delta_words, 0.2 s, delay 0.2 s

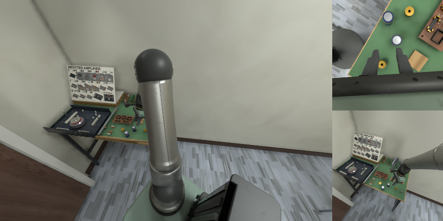R -198 582 482, -32 93 -18, -50 0 87, 33. Camera 688, 0 70 71, 100 0 0

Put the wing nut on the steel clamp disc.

R right 89 down 18 near 10 ccw 9
